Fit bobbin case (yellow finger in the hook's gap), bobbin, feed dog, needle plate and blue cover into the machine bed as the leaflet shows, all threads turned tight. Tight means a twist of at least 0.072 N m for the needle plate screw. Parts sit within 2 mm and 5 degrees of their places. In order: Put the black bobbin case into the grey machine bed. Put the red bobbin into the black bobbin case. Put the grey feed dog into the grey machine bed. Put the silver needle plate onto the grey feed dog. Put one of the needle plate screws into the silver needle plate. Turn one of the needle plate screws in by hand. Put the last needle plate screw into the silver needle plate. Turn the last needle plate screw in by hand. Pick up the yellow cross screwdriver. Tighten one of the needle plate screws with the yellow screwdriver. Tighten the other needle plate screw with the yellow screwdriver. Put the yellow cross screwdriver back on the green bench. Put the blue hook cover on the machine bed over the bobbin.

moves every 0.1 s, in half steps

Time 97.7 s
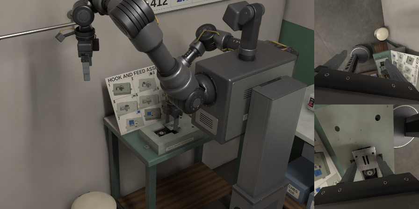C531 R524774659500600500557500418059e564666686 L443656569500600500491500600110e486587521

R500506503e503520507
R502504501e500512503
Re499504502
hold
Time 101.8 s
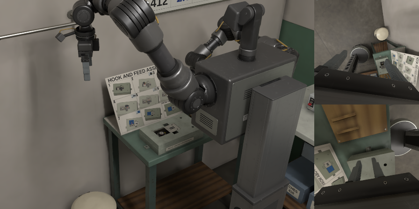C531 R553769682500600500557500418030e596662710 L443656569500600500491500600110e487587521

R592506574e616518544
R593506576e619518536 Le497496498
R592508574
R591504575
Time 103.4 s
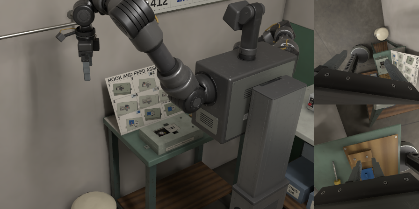C531 R614776732500600500557500418030e660670716 L443656570500600500491500600110e486586521

hold
hold
hold
R500508500500500500488
R500516500
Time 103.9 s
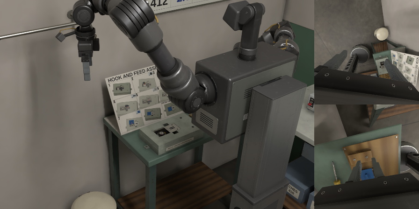C531 R614777732500600500557500418030e660670716 L443656569500600500491500600110e486586521

R498528499
R498536499
R498534499
R500526500
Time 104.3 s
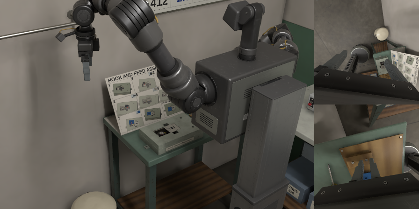C531 R614783732500600500557500418018e658674716 L443656569500600500491500600110e486586521

R500518500
R500510500
hold
R500502500
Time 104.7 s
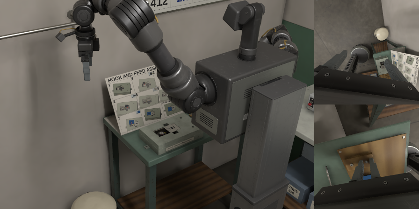C531 R614786732500600500557500418018e657676716 L443656569500600500491500600110e486586521

hold
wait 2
R500498500500500500496
hold
hold
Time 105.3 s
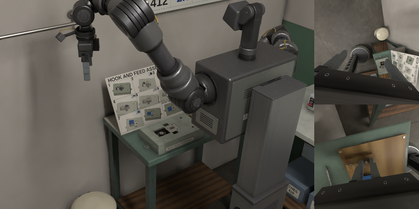C531 R614786732500600500557500418016e657676716 L443656569500600500491500600110e486586521

R501500498500500500496
hold
R500500500500500500497
R500500500
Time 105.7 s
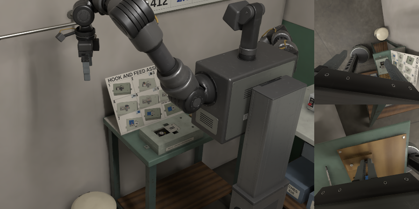C531 R614786732500600500557500418008e657676716 L443656569500600500491500600110e486586521

R500500500500500500497
hold
hold
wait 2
R500494500
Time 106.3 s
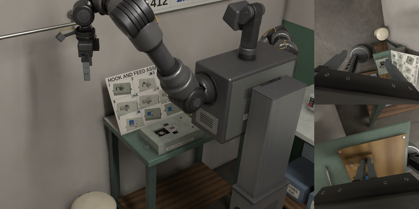C531 R614786732500600500557500418008e657676716 L443656569500600500491500600110e486586521

R500484500
R497470498
R495460494500498500500
R482456484500496500500
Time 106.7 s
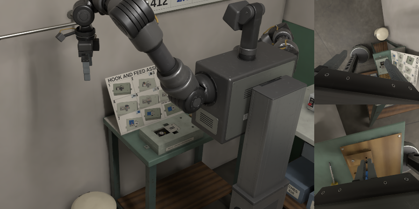C531 R613779731500600500558500418008e659673716 L443656569500600500491500600110e486586521

R466458468500494500500
R444468450500490500500
R429480437500488500500e447488512
R421488429500486500500e429490513
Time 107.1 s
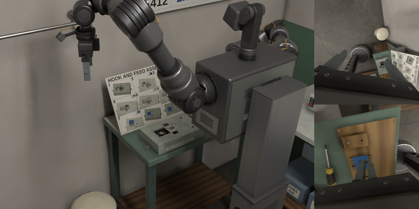C531 R603774722500600500562501422008e653670717 L443656569500600500491500600110e486587521

R416492425498486499500e419500511
R413492423498484499500e411504508
R414494424500484500500e404504503
R414494421500484500500
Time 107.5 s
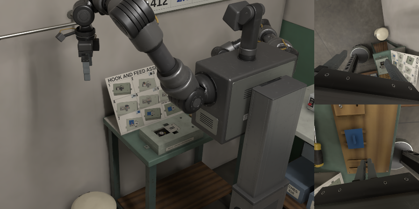C531 R584772705500600500571500430008e635670719 L443656569500600500491500600110e486587521

R414492421500486500500
R415492422499484502500
R415494422499484502500
R415492422500484500500
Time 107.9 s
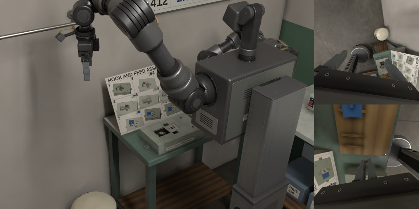C531 R567771689500600500579500438008e615671716 L443656569500600500491500600110e486587521

R414492421500484500500
R413492423500486500500e390496458
R414494424500486500500
R414492424500484500500
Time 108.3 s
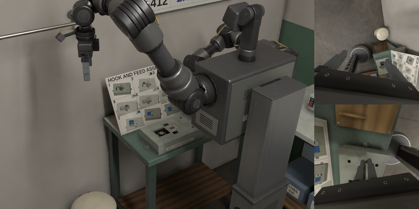C531 R549769673500600500585500447008e592671708 L443656569500600500491500600110e487587521

R417492423499484502500
R426496432499486502500
R439500444500490500500
R456506461500492500500
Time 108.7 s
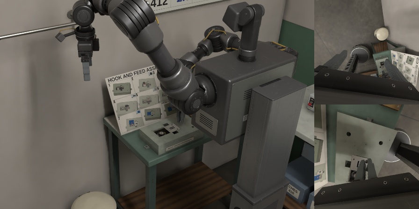C531 R534769660500600500589500455008e576672697 L443656569500600500491500600110e487587521

R473512476
R488516489
R498514496
R502510501
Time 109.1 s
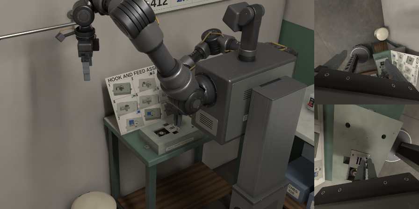C531 R532772658500600500590500456008e572674694 L443656569500600500491500600110e487587521

R502506501
R500504500
hold
hold
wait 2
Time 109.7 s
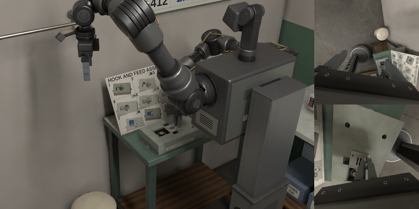C531 R532772658500600500590500456008e572675694 L443656569500600500491500600110e487587521

R502504501
R502506501
R502510501
R500510500
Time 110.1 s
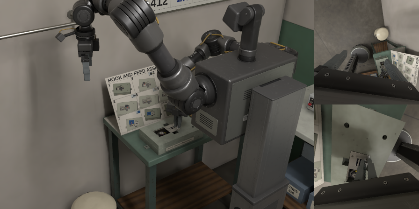C531 R532774658500600500590500456008e572676694 L443656569500600500491500600110e487587521

R500510500
R500508500
R500508500
R500506500
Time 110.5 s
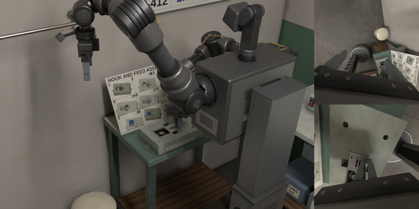C531 R532775658500600500590500456008e572677693 L443656569500600500491500600110e487587521

R500504500
R500504500
hold
hold
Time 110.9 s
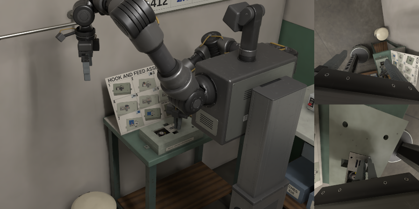C531 R532776658500600500590500456008e572678693 L443656569500600500491500600110e487587521

hold
R500502500500544500500
R500502500500588500500
R500502500500610500500
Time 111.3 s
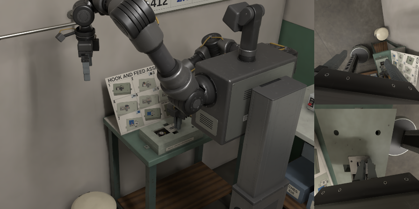C531 R532776658500600500574500433008e573680694 L443656569500600500491500600110e487587521

R500502500500614500500e504512501
R501502498500614500500e500504497
R501502498500616500500e501506498
R501502498500614500500e500500500
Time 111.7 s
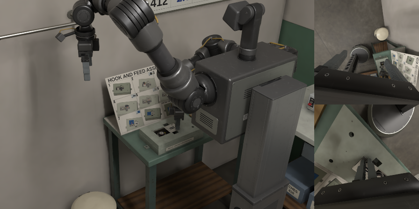C531 R532776658500600500492500400008e573682694 L443656569500600500491500600110e486587521

R501502498499612502500
R501502498500612500500e498498499
R501502498500614500500e498500499
R501502498500612500500e498498499
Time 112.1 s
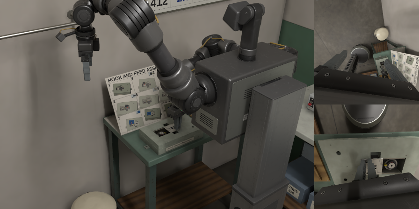C531 R532776658500600501424500436008e573681694 L443656569500600500491500600110e486587521

R500502497499614502500e502502501
R500502497497612500500e502502501
R500502497497614500500e498500499
R500502497498614499500
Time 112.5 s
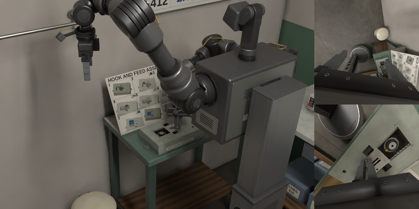C531 R532776658500600500400500509008e573681694 L443656569500600500491500600110e486587521

R500502497500614500500e497498498
R500502497500614500500
R500502497500612500500e500498500
R498502499499614502500e502500501
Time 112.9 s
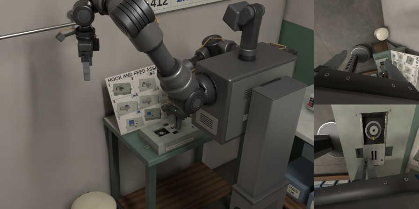C531 R532776658500600501437500578008e573682694 L443656569500600500491500600110e486587521

R498502499499612502500e502500501
R498502499499614502500e500502500
R498502499497614500500
R498502499499614502500e508516503
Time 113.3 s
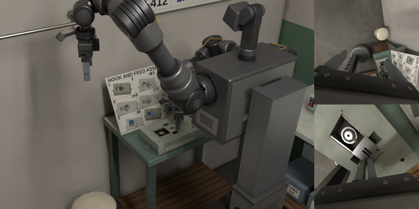C531 R532776658500600500512500599008e574682694 L443656569500600500491500600110e486587521

R498502499500606500500
R498502499500568500500
R498502499499528502500
hold
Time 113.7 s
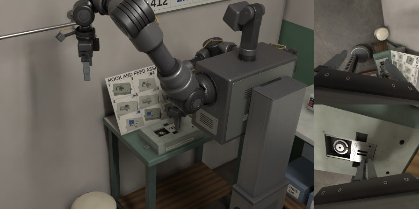C531 R532776658500600501551500586008e574685694 L443656569500600500491500600110e486587521

hold
R497502500500500500506
hold
hold
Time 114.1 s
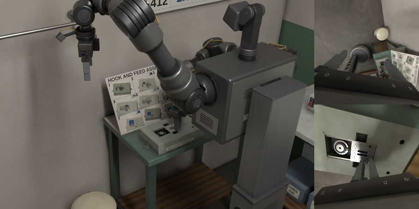C531 R532776658500600501551499586014e574685694 L443656569500600500491500600110e486587521

hold
R500500500500490500500
R503500500500452500500
R501498498500412500500
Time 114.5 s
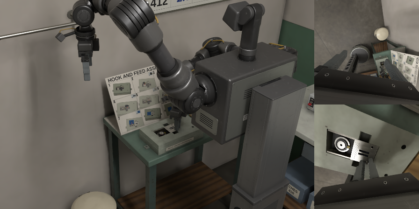C531 R532777658500600501532500595014e574685694 L443656569500600500491500600110e486587521

R500498500500388500500e491472499
R500500500500382500500
R500500500500382500500
R500500500500382500500e486470492
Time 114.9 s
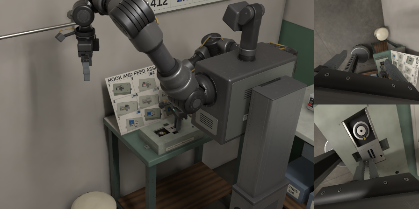C531 R532776658500600500452500588014e573680693 L443656569500600500491500600110e486587521

R502498501500380500500
R502498501500382500500
R500500500500382500500
R500500500500384500500e480470486
